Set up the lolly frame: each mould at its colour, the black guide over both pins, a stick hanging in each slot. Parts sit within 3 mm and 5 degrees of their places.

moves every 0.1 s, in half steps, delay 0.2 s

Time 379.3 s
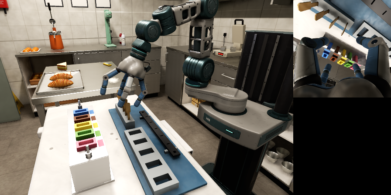C524 R477570399464592485510488401104t500440657i564500658m500563658r436500658e557488449

R570526495500532474500t500512500i488500500m500488500r512500500
R570530495502532474500t500512500i488500500m500488500r512500500
R570540495502530474500t500505500i488500500m500488500r512500500
R570552495504530476500t500505500i495500500m500494500r506500500
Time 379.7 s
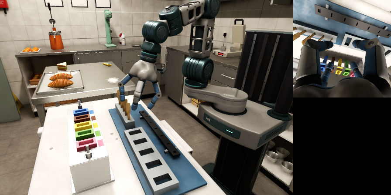C524 R494576398480598492482488402072t500457658i548500658m500548658r451500658e558488449

R564568497504528480500i494500500m500494500r506500500
R552580497504524482500t500503500i496500499m500496499r505500499
R532572498502514488500t500506498i490500497m500490497r510500497
R516554500500506494500t500499500i498500500m500499500r502500500
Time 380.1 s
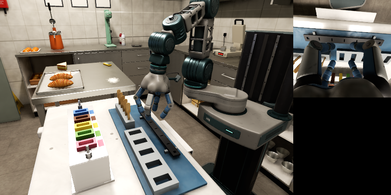C524 R507591397493600498462495407061t500460657i541500657m500540657r459500658e555488445

R506530500
Rt500497501r497500501
hold
hold
